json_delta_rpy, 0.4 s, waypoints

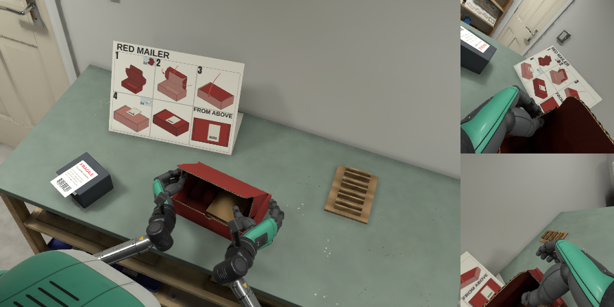R 566 -129 195, 76 53 -37, 56 -83 -2, 78, tips 15 0 125, 21 93 125, 4 93 125, -12 94 121, -27 95 107. L 632 104 132, 94 -31 -16, -30 -95 10, 0, tips 14 -40 125, 21 -52 125, 4 -53 124, -13 -52 122, -28 -50 109. Base. Camera -111 -311 1280, 59 22 -78, 38 -93 3

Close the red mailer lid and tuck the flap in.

{"right": {"position": {"x": 12.3, "y": 22.3, "z": 49.4}, "rotation": {"roll": -7.0, "pitch": 8.6, "yaw": 14.1}, "thumb": {"thumb_x": 0.0, "thumb_y": 0.1, "thumb_z": 0.0}, "index": {"index_x": 0.0, "index_y": 0.1, "index_z": 0.0}, "middle": {"middle_x": 0.1, "middle_y": 0.4, "middle_z": -0.4}, "ring": {"ring_x": -0.2, "ring_y": 0.6, "ring_z": 0.0}, "little": {"little_x": 0.5, "little_y": -1.4, "little_z": 1.0}}, "left": {"position": {"x": 0.7, "y": -0.3, "z": -0.9}, "rotation": {"roll": -0.4, "pitch": 0.4, "yaw": -0.1}, "thumb": {"thumb_x": 4.0, "thumb_y": -39.5, "thumb_z": -22.1}, "index": {"index_x": -1.4, "index_y": 20.9, "index_z": -10.8}, "middle": {"middle_x": 1.0, "middle_y": 8.4, "middle_z": -4.4}, "ring": {"ring_x": 1.6, "ring_y": 7.6, "ring_z": -2.6}, "little": {"little_x": 0.2, "little_y": -1.1, "little_z": -0.1}}, "base": {"forward": 0.0, "left": 0.1, "turn_left": -0.1}}
